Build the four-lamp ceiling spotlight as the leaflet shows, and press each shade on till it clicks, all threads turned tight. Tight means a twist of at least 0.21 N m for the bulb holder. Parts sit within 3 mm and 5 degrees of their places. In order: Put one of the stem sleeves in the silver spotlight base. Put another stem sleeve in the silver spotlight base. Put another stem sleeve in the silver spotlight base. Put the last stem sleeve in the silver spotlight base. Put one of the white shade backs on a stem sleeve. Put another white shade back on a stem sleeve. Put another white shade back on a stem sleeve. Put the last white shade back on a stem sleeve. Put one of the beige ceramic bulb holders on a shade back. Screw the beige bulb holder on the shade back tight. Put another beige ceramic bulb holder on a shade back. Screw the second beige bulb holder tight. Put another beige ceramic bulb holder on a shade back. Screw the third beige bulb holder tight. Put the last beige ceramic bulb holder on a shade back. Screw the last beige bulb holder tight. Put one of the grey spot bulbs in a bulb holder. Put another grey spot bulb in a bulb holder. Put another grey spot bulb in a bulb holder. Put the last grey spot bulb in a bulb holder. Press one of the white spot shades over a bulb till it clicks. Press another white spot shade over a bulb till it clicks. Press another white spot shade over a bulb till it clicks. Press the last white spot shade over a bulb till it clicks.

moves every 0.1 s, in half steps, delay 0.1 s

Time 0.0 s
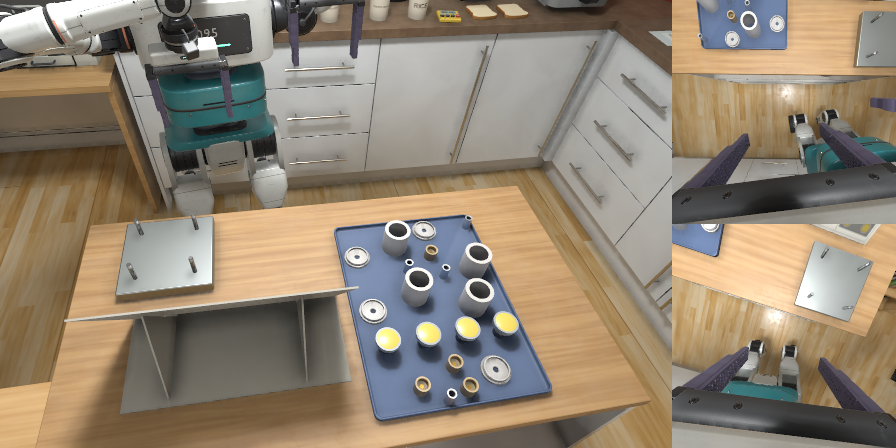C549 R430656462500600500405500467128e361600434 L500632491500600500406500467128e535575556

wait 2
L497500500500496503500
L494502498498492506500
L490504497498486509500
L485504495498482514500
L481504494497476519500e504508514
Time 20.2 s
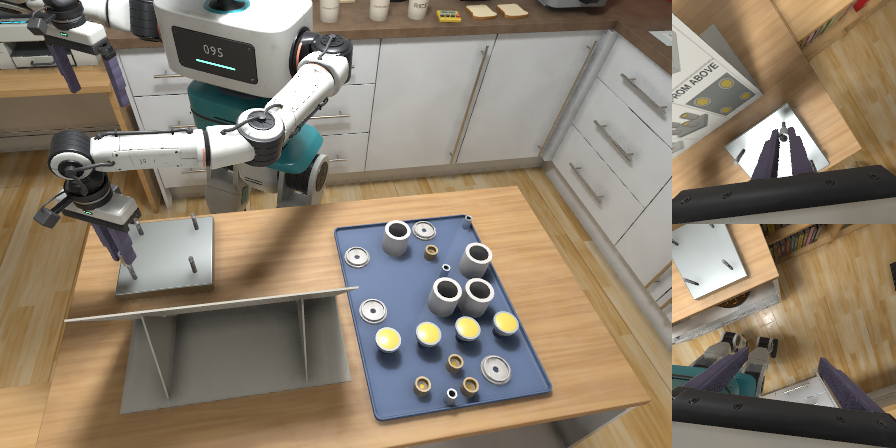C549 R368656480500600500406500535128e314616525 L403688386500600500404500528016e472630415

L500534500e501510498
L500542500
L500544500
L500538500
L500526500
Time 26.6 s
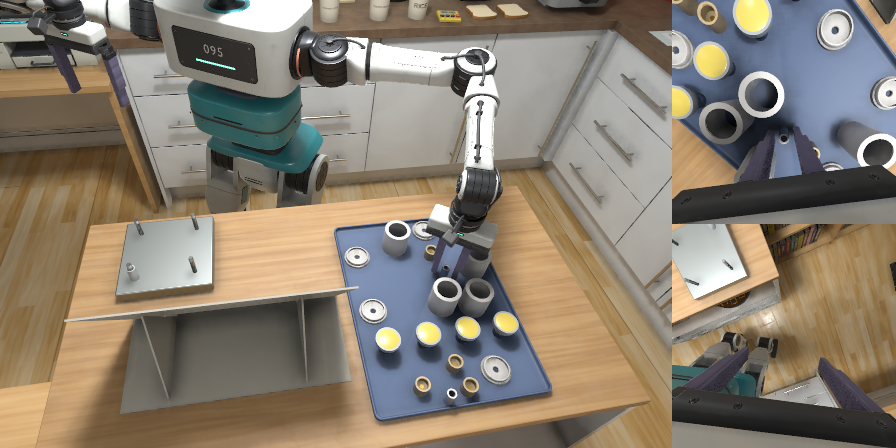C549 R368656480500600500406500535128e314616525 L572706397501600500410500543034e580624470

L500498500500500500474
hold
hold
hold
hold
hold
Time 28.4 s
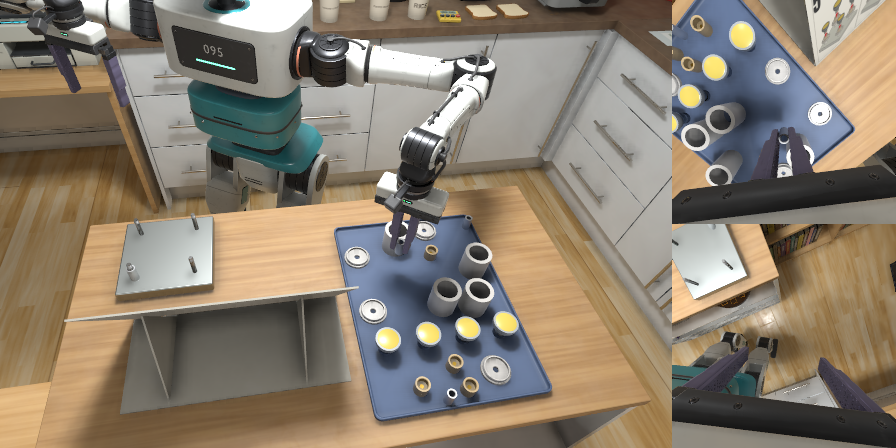C549 R368656480500600500406500535128e314616525 L538688401501600500410501543017e578626464

L390496511
L393494511
L393494511
L392496509500500503500
L390496511e453508420
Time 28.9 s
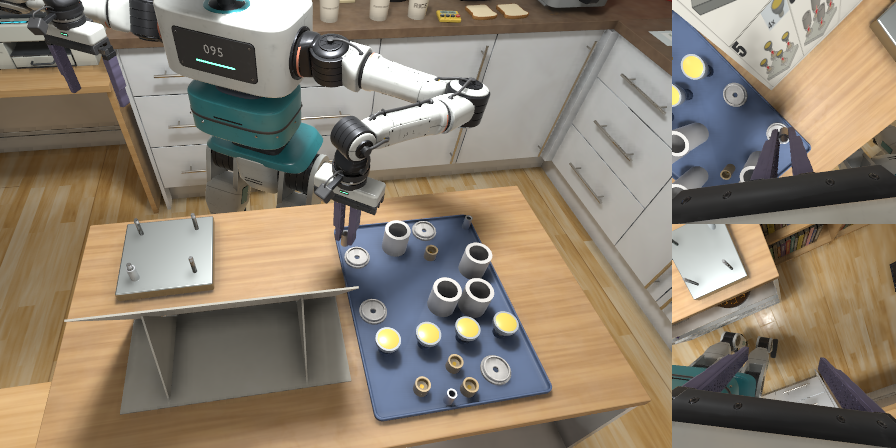C549 R368656480500600500406500535128e314616525 L508687404501600500410501543017e570630445

L392494512
L392494509
L392496509
L392494509
L392494512
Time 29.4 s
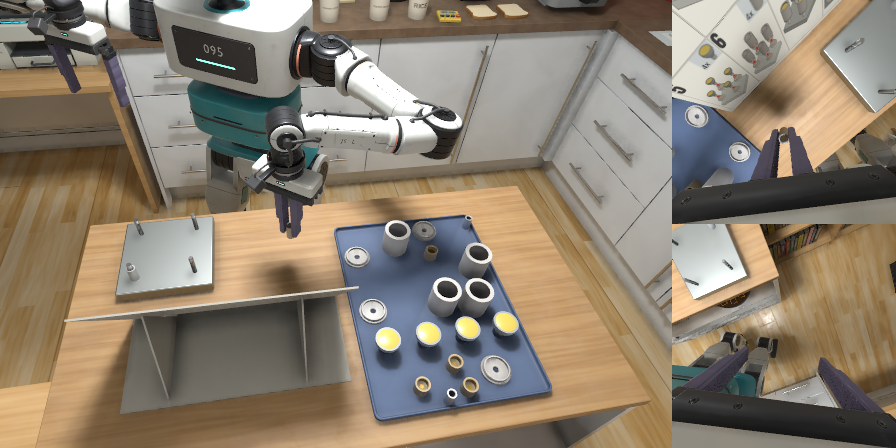C549 R368656480500600500406500535128e314616525 L479685407501600500410500543017e550633423

L392496512e403498441
L392496512e404494449
L392494509
L393494511
L392494512
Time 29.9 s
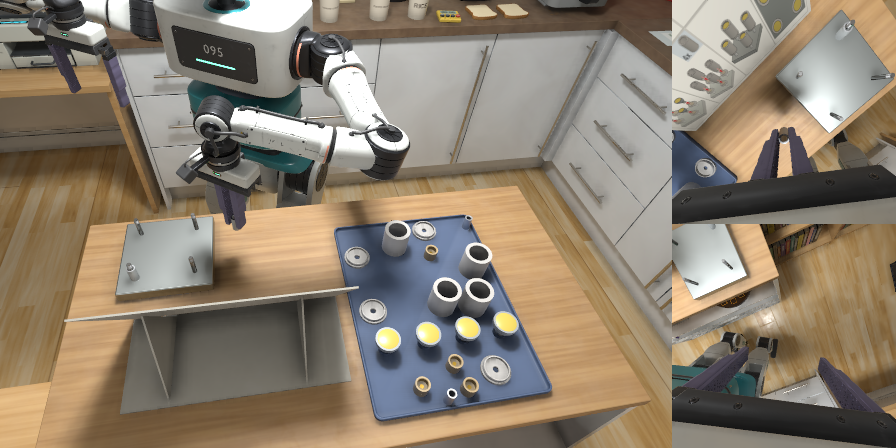C549 R368656480500600500406500535128e314616525 L449684411501600500410501543017e522632410

L392496512
L392494509
L392494509
L392496509e397486506
L392496509e402484513
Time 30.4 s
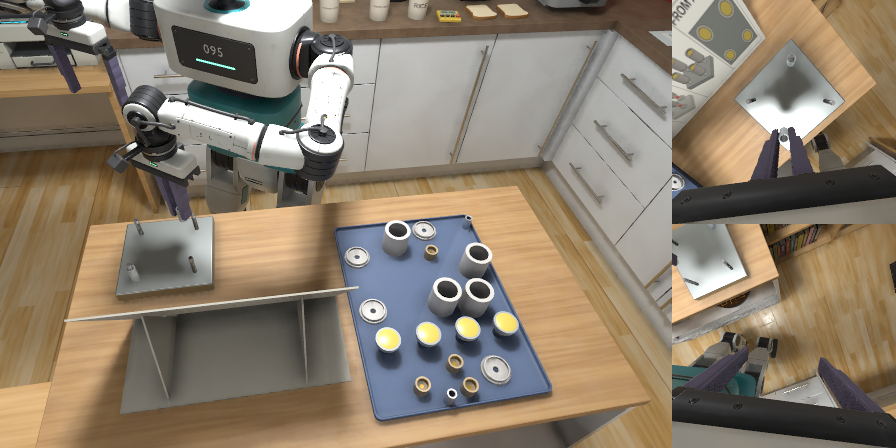C549 R368656480500600500406500535128e314616525 L419683414501600501410501543017e492630409

L397498509
L408500508
L431504507
L455508503
L477506499
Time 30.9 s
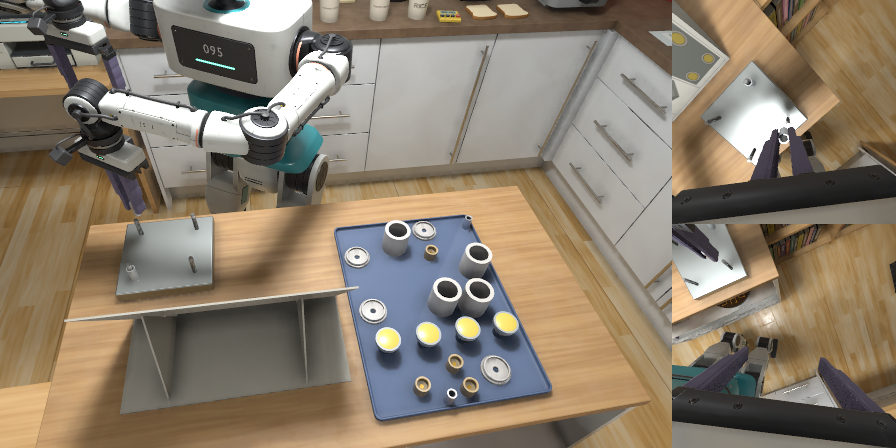C549 R368656480500600500406500535128e314616525 L398683417501600500410501543017e472628415

hold
hold
hold
hold
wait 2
L500510500
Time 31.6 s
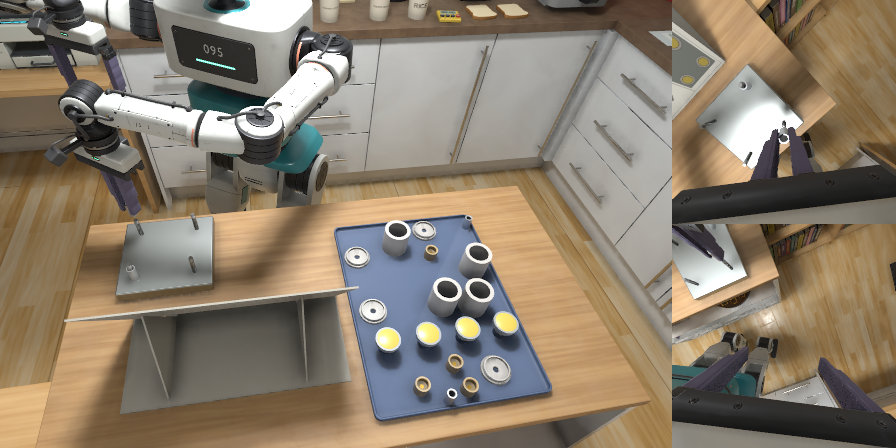C549 R368656480500600500406500535128e314616525 L397684417500600500410500543017e471628415

L498520499
L498520499
L500516500
L500518500
L500522500
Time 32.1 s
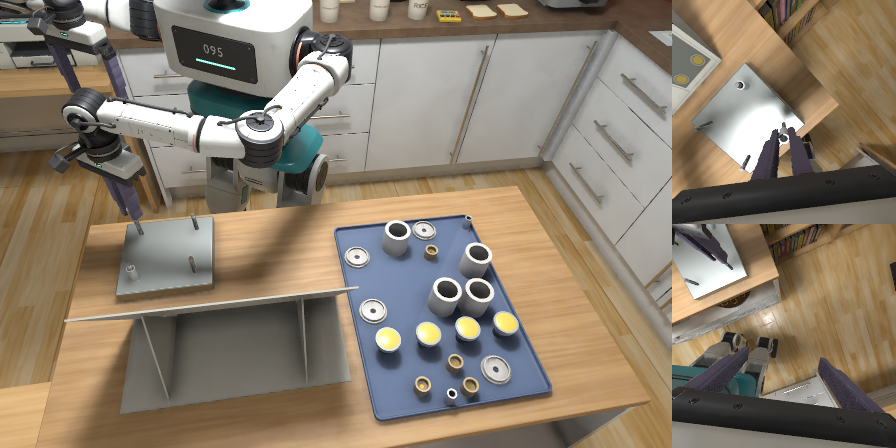C549 R368656480500600500406500535128e314616525 L397689417500600500410500543017e471631415

L500532500
L500542500
L500544500
L501538498
L500528500e503508500
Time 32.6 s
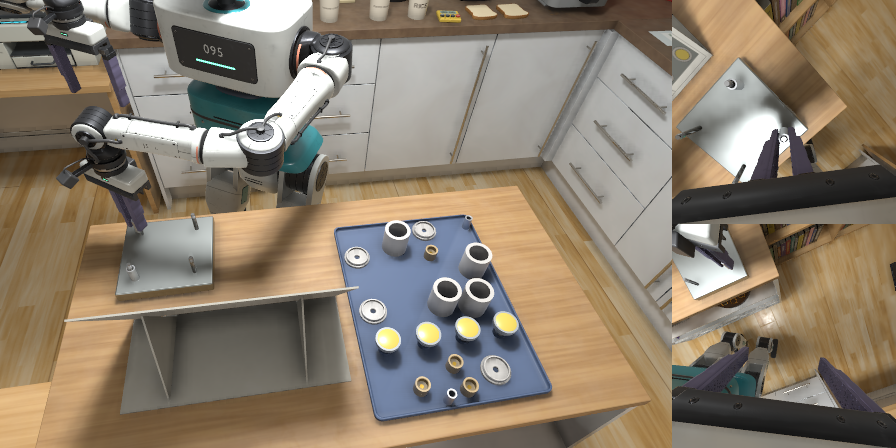C549 R368656480500600500406500535128e314616525 L397699417500600500410500543017e472637415

L500516500
hold
hold
L500502500500500500517
hold
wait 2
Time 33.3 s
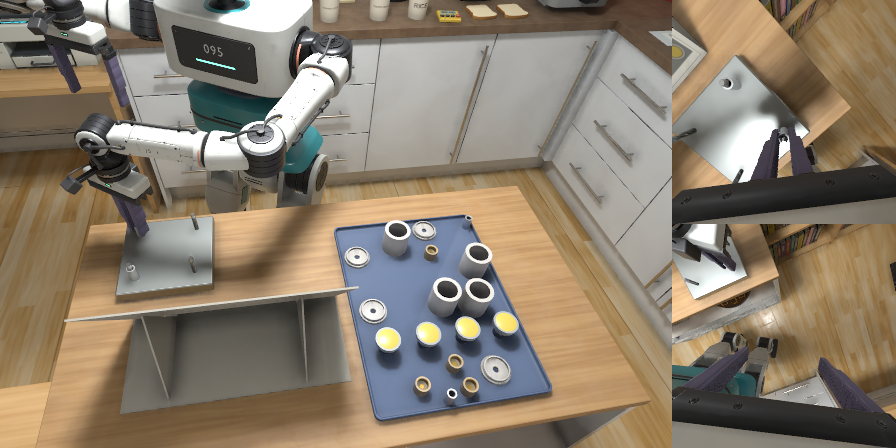C549 R368656480500600500406500535128e314616525 L397701417500600500410500543022e472637415

hold
hold
L500490500
L500472500
L506446500
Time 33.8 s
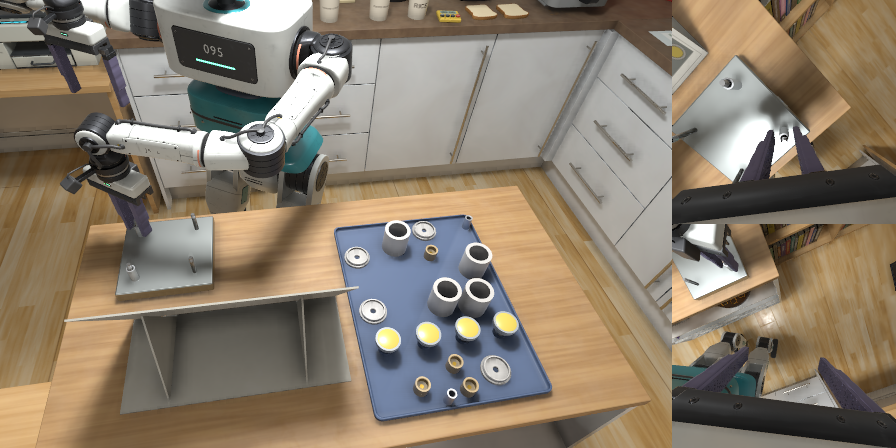C549 R368656480500600500406500535128e314616525 L397698417500600500410500543034e472636415

L517424502
L540424503
L573440505
L595466506501498498500e589488474
L607490505501496498500e600482478
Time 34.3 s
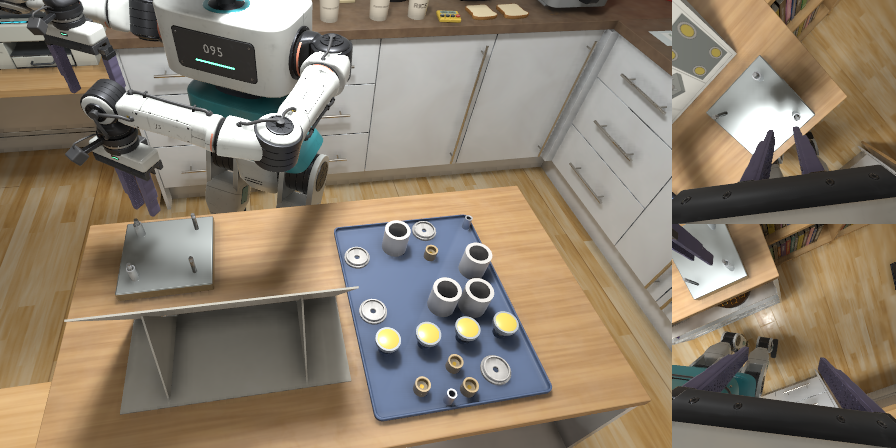C549 R368656480500600500406500535128e314616525 L412682417499600499409500542034e485629410

L610502507501496498500e608480485
L611506509501496498500e609492493
L613506507e607502502
Re500498500 L611506506503496497500
L611506506
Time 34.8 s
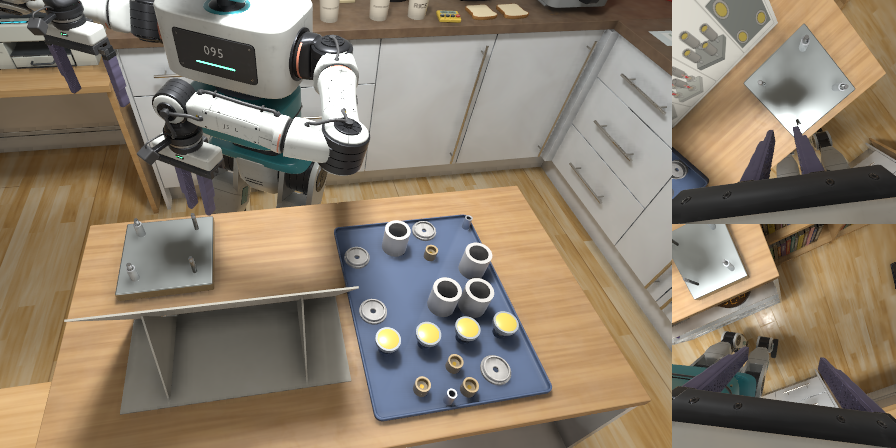C549 R368656480500600500406500535128e314616525 L441683419499600499408500539034e515627409

L611506506501496498500
L610508507
L610506507501496498500
L611506509
L611506509501498498500
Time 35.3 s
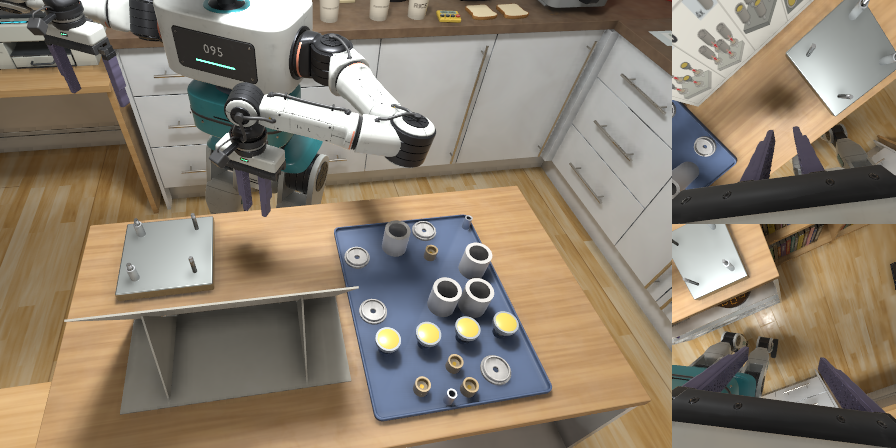C549 R368656480500600500406500535128e314616525 L471684420499600499407499536034e546629420

L611506509501496498500
L610504510
L609506512501496498500
L609506512
L610504513500498497500
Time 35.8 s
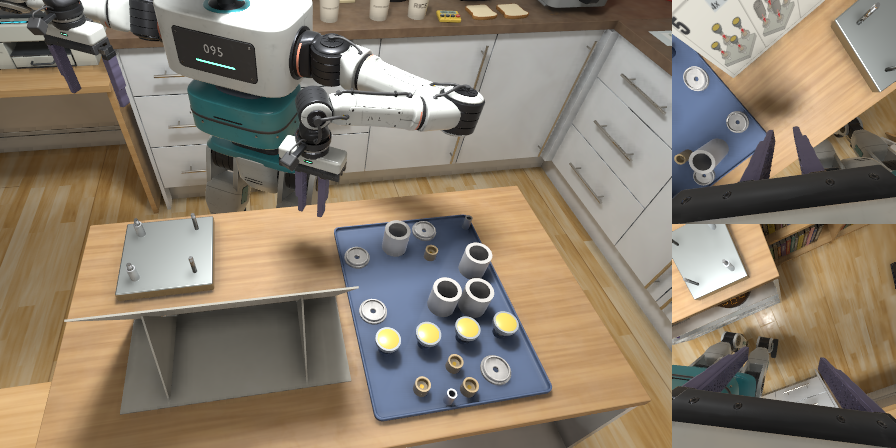C549 R368656480500600500406500535128e314616525 L501685422499600500406499533034e572628448

L609504515500496497500
L609504515
L609506515501496498500
L609506517e510490611
L609504517500496497500e502496605
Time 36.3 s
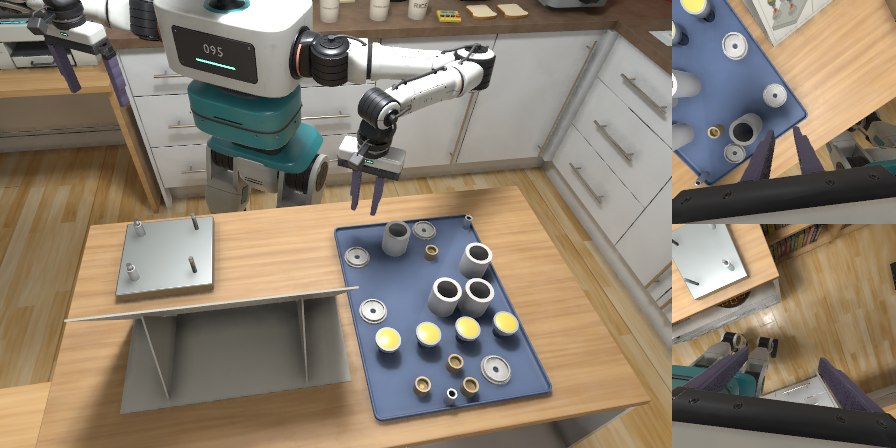C549 R368656480500600500406500535128e314616525 L531687426499600500405499531034e581625483

L609504517e494498590
L609504517501496498500e492500580
L608504516
L608504516500498497500
L609504517500496497500
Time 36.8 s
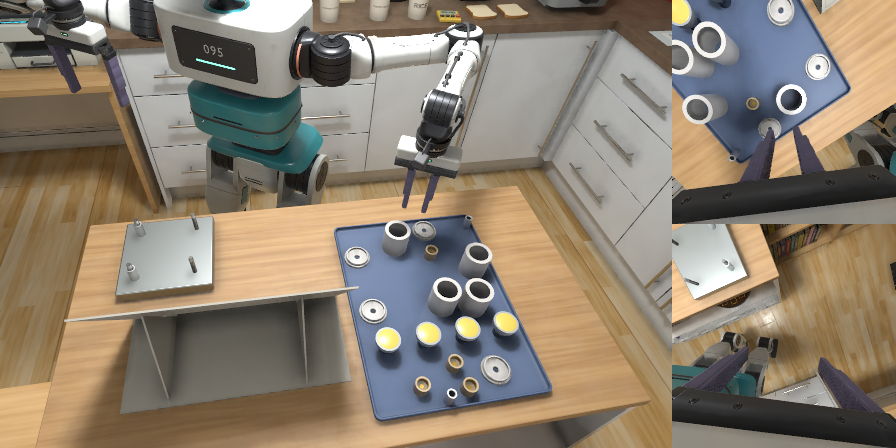C549 R368656480500600500406500535128e314616525 L561688431499600500404499528034e579624504

L609504517e491502532
L605506516498496499500e493508523
L598508515
L582510512500498497500
L557512507
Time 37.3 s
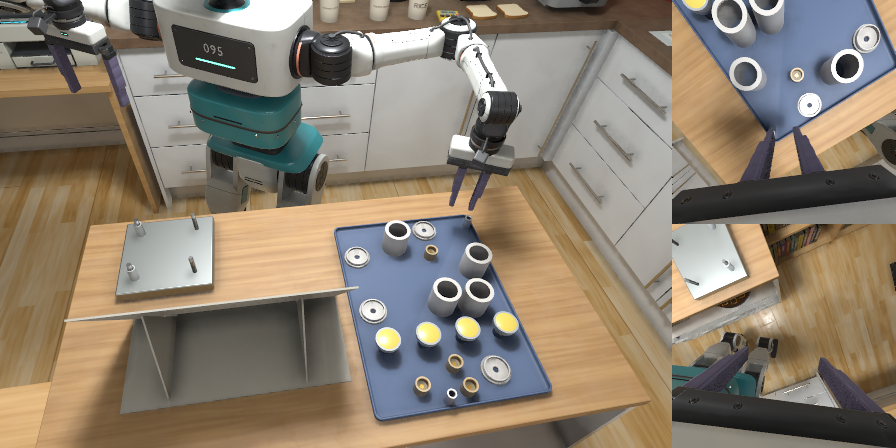C549 R368656480500600500406500535128e314615525 L588690435499600500403499525034e577624510

L531512503
hold
hold
hold
hold
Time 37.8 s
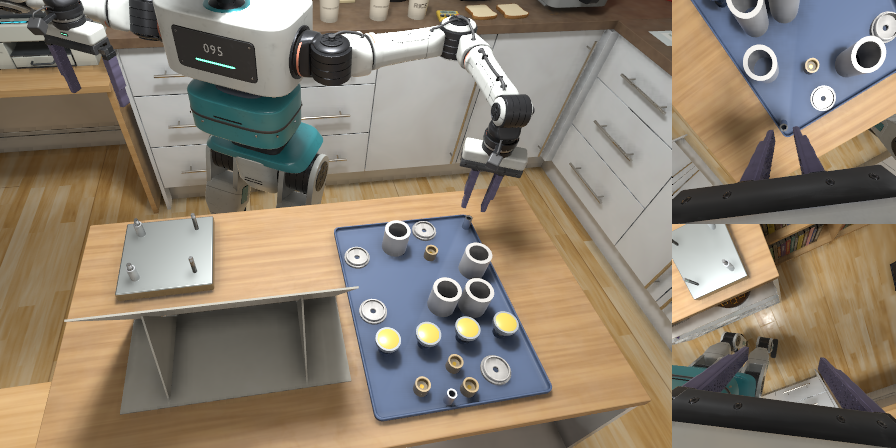C549 R368656480500600500406500535128e314615525 L592691435500600500403500525034e577624509

hold
hold
hold
L502500501
L503500500
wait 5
L499516502
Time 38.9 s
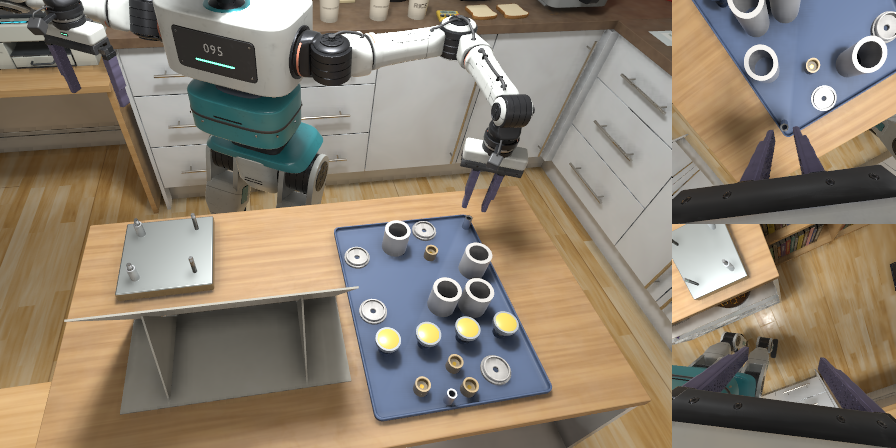C549 R368656480500600500406500535128e314615525 L592691435500600500403500525034e577624509

L499536502
L500552500
L500558500e502518494
L500550500
L500534500500498500500
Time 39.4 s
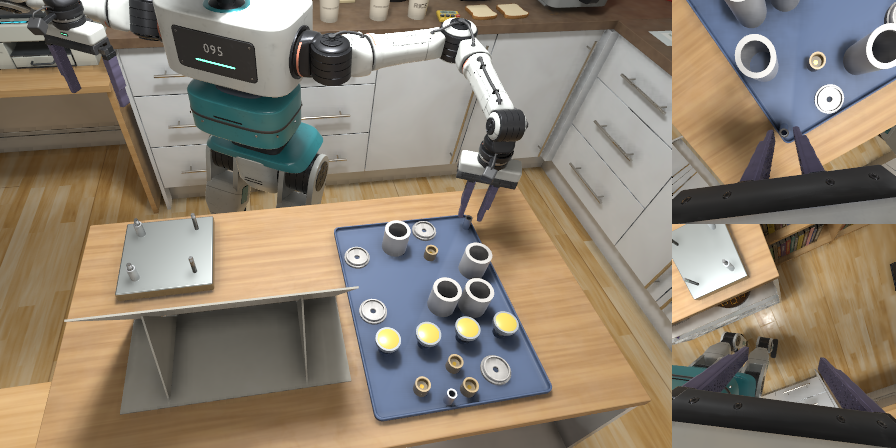C549 R368656480500600500406500535128e314616525 L592703436500600500403500525034e578627509

L500516500
L500506500500500500500
hold
L500500500500500500475
hold
hold
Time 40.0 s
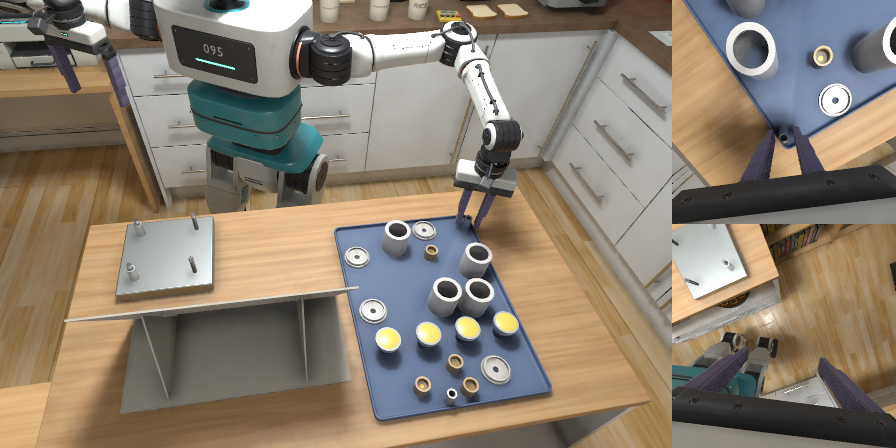C549 R368656480500600500406500535128e314616525 L592706436500600500403500524034e578627508

hold
hold
hold
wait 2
L498482499
L494460498
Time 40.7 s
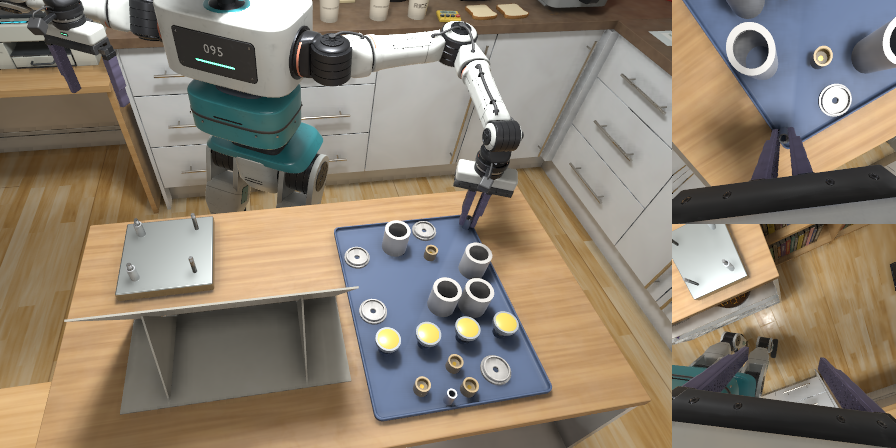C549 R368656480500600500406500535128e314616525 L592705435500600500403500524016e578627509

L483440496
L465428491
L444432486e502492491
L423446479e506500481
L410466473
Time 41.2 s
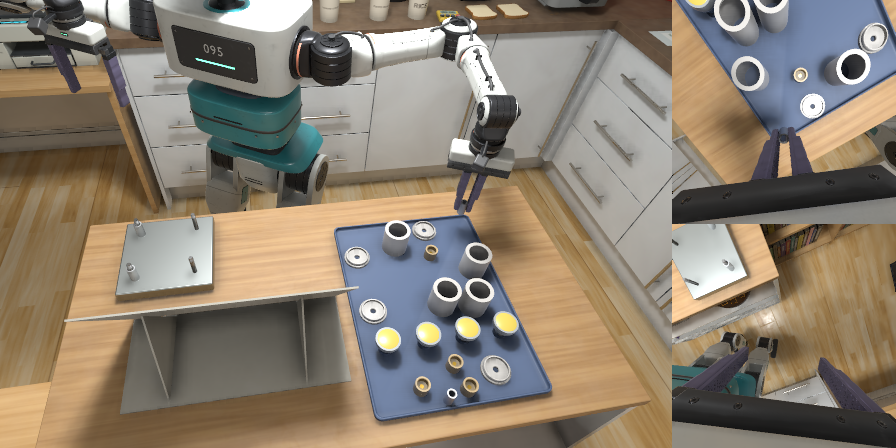C549 R368656480500600500406500535128e314616525 L580688432501600500403501524016e578624507

L401480470
L399490471
L399496471
L399498471
L400498472e509512428
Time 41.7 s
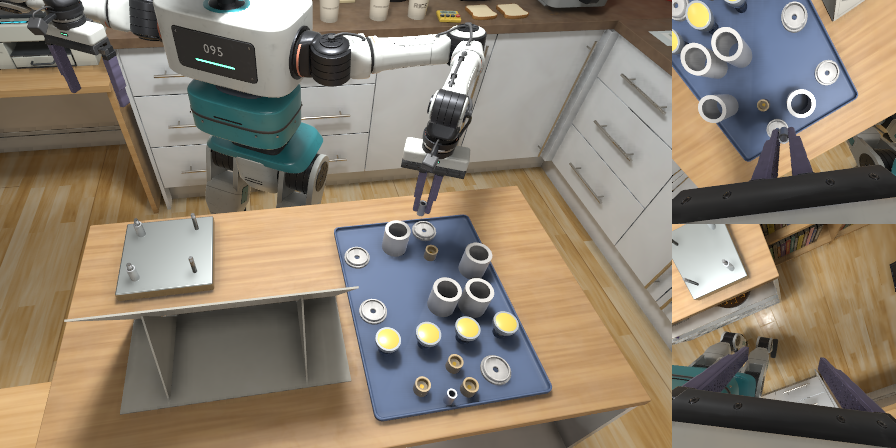C549 R368656480500600500406500535128e314616525 L553685425501600500403501524016e581623494

L400498472
L400498469
L399498471
L399498471
L400496472
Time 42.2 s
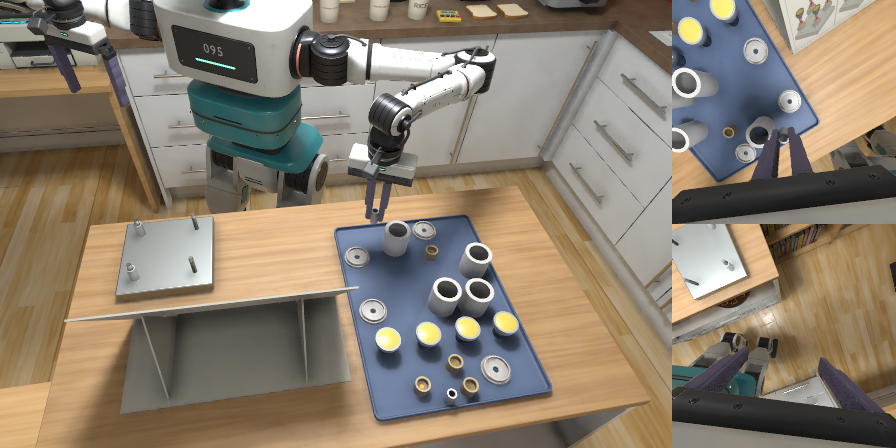C549 R368656480500600500406500535128e314616525 L525684417501600500403501524016e579626468

L400496472
L399498471
L400498469
L400496469
L400496472
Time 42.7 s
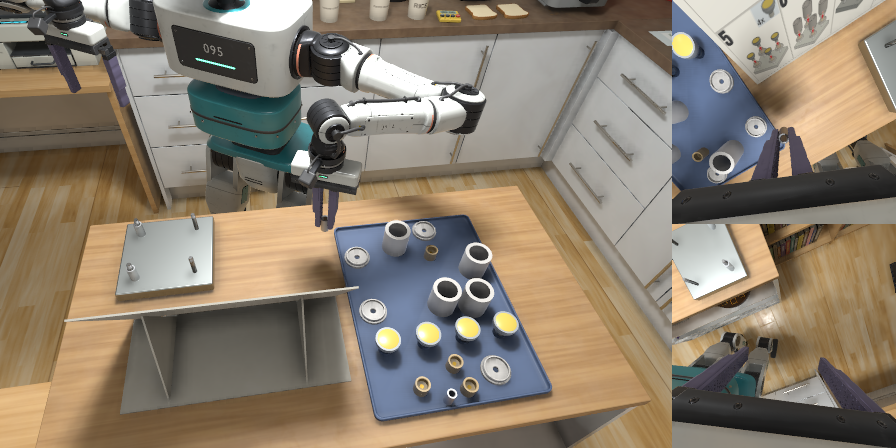C549 R368656480500600500406500535128e314616525 L498683409501600501403500524016e565630438

L400498472e424504416
L401498470
L400496469
L399498471
L400498472
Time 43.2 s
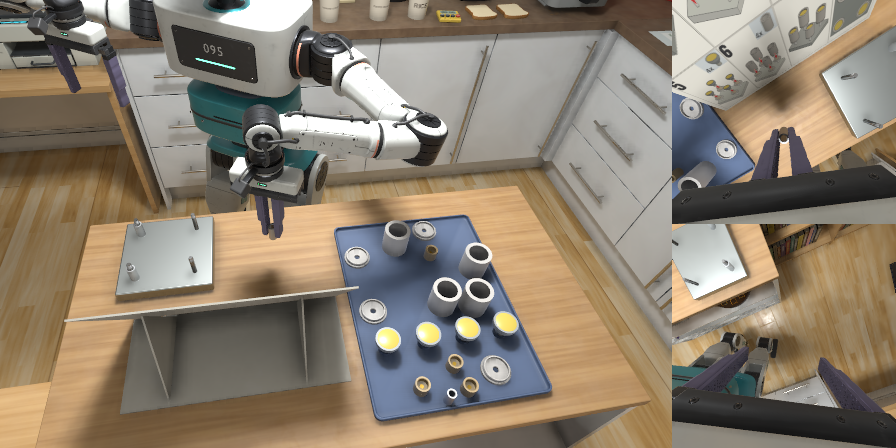C549 R368656480500600500406500535128e314615525 L470683402501600501403501524016e541631417

L400498472
L399498471
L401498470
L409500471e412488480
L417502474
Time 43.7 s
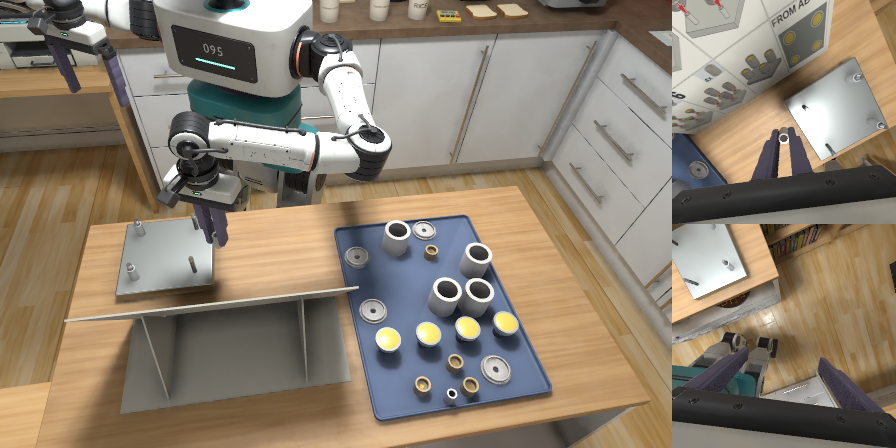C549 R368656480500600500406500535128e314616525 L443683395501600501403501524016e515630408

L438504481
L459508486
L481508491
hold
L500500500
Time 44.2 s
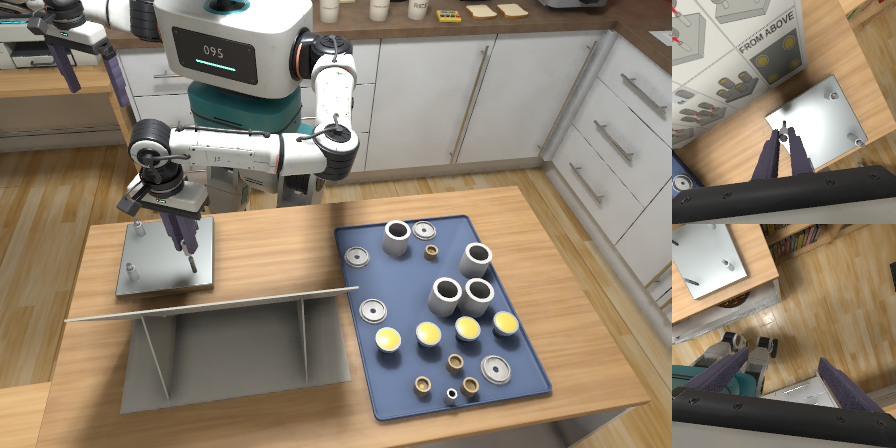C549 R368656480500600500406500535128e314616525 L433684392500600500403500524016e505630408

hold
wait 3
L500508500
L499518502
L500520503
L500516500
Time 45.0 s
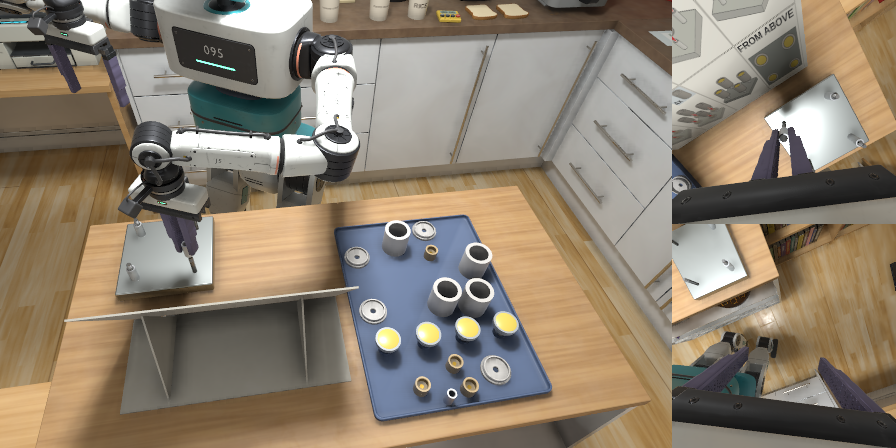C549 R368656480500600500406500535128e314616525 L433686392500600500403500524016e505632408

L501516498
L500522500
L500534500
L500542500
L500542500
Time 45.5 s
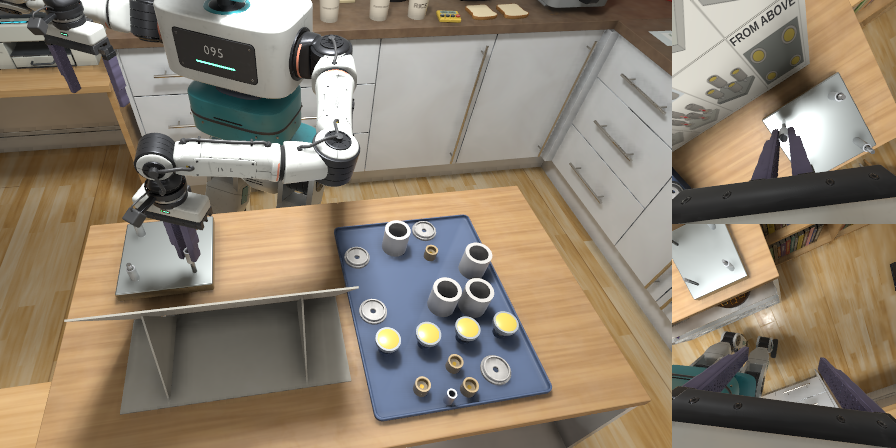C549 R368656480500600500406500535128e314616525 L433693392500600500403500524016e506636408

L500538500
L500528500
L500516500
L500506500
hold
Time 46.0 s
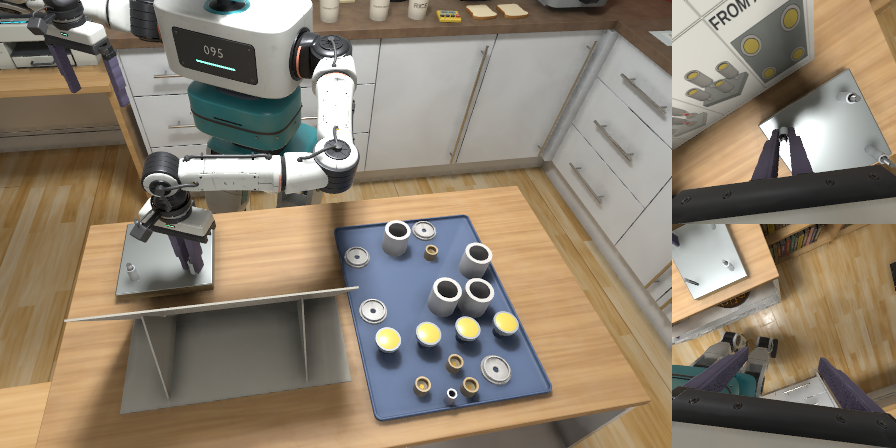C549 R368656480500600500406500535128e314616525 L433701392500600500403500524016e506639408

hold
L502502501500500500518
hold
L500502500
hold
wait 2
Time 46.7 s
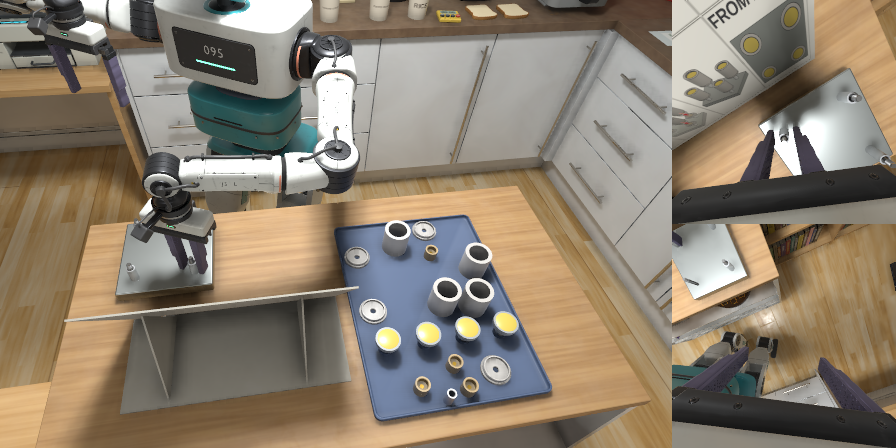C549 R368656480500600500406500535128e314616525 L433701392500600500403500524034e506639408

L500488500
L500470500
L506448500e507470498
L511428499e510458498
L537432497496502502500
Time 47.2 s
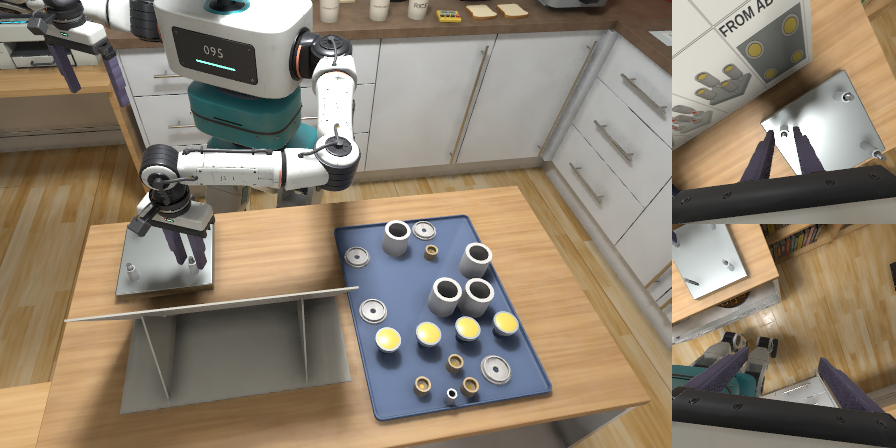C549 R368656480500600500406500535128e314616525 L434693392500600500403500524034e507633408

L573460495490504502500
L600488494490504502500
L607500495490504502500
L606504494490504502500
L606504494490504502500
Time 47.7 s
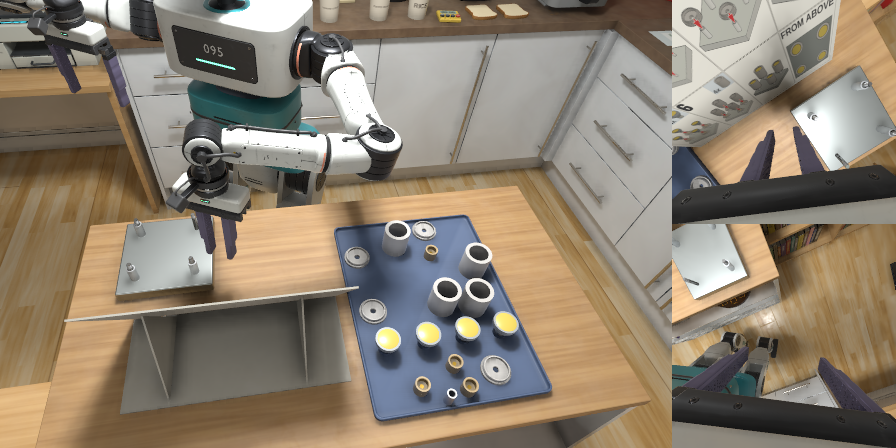C549 R368656480500600500406500535128e314616525 L456685390497600491404499527034e533632414

L606504494490504502500
L607504495489504501500
L606504494489502501500
L606504494490502502500
L607504489490504502500
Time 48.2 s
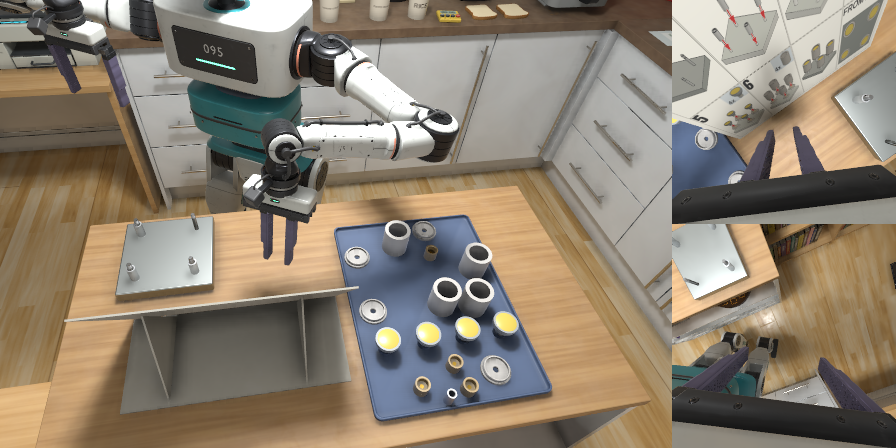C549 R368656480500600500406500535128e314616525 L485686388494598481405500530034e560632432

L605502485489504504500
L603502478489504504500
L601502471489504504500
L599504461490504502500
L597502452490504502500
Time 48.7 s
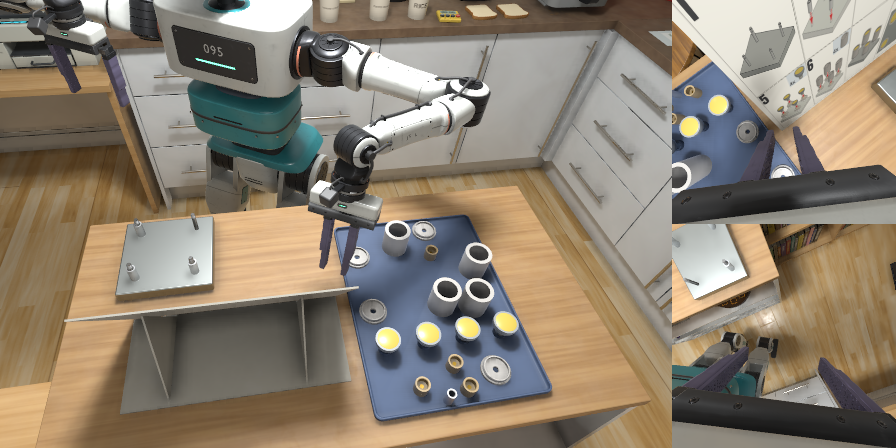C549 R368656480500600500406500535128e314616525 L514687382489595471406500534034e575628455

L592502442489502504500
L585502436489502504500
L578502428487504502500
L574502421487504502500
L569500417489504504500
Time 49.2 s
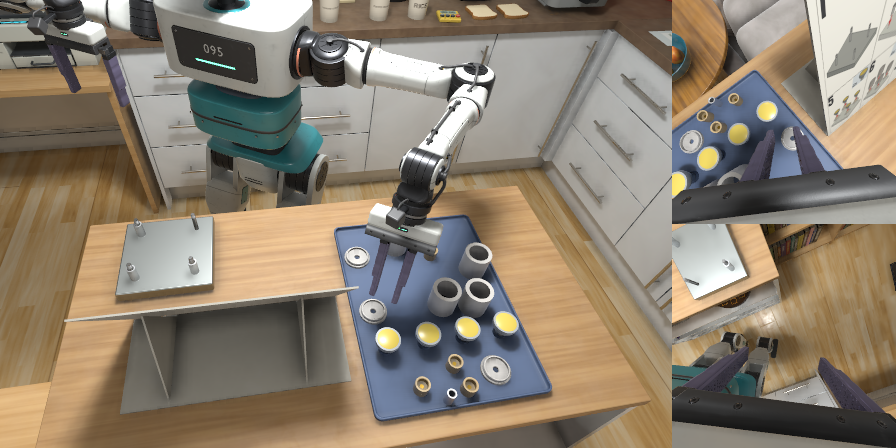C549 R368656480500600500406500535128e314616525 L537688364484591462407500538034e577627458

L564500413488504505500
L560500409488502505500
L560500409487502502500
L556500411487504502500e468512439
L551500417489504504500e461508438
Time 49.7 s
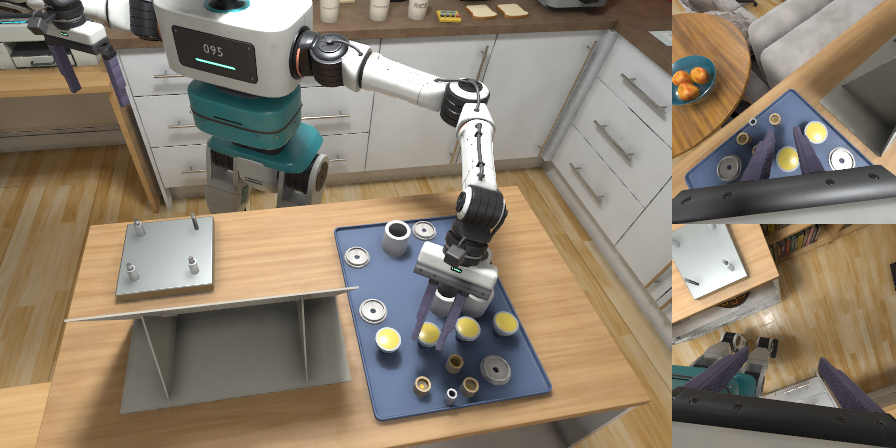C549 R368656480500600500406500535128e314615525 L554688340479586454409499541034e570631445

L542504430489502504500
L528510453
L515512473
hold
hold
